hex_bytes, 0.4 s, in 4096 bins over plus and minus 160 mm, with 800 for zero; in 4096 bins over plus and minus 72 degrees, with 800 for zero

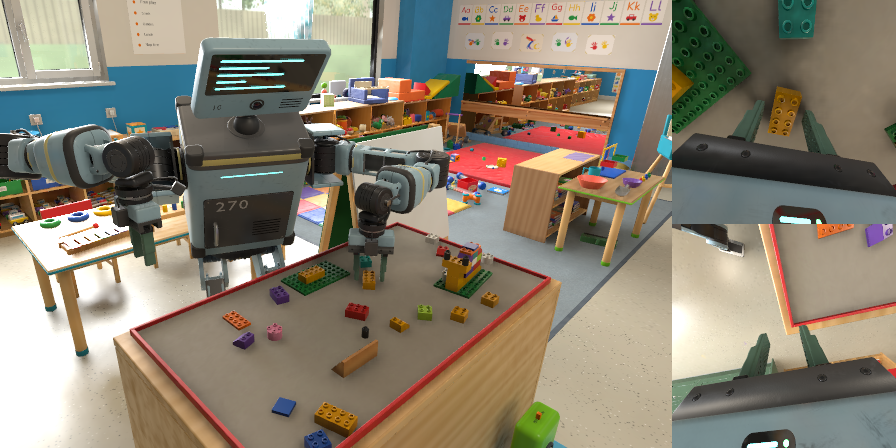R -389 430 850, 0 100 -1, 70 0 -71, 42. L 97 569 1031, 0 100 -1, 100 0 -7, 54. Base. Camera 598, 1 38 92, 100 -2 0

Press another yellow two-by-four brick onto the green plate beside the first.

8008008008008008009D47FC7FF80C800800800DFF800800800
